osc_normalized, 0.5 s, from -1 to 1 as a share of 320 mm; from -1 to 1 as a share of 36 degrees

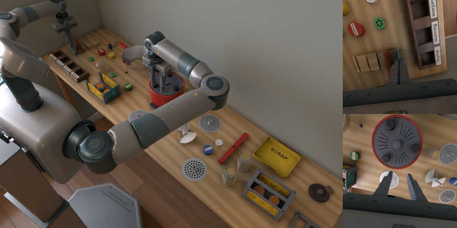R 565 -98 181, 0 0 -100, -8 -100 0, 46. L 659 634 65, 0 -1 -100, -96 28 0, 2. Base. Camera -163 -663 1117, 52 35 -78, 56 -83 0

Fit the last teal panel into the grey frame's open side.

[0.000, 0.000, 0.000, 0.000, 0.000, 0.000, 0.28, -0.002, -0.001, 0.125, -0.002, 0.002, 0.000, 1.00, 0.000, 0.000, 0.000]
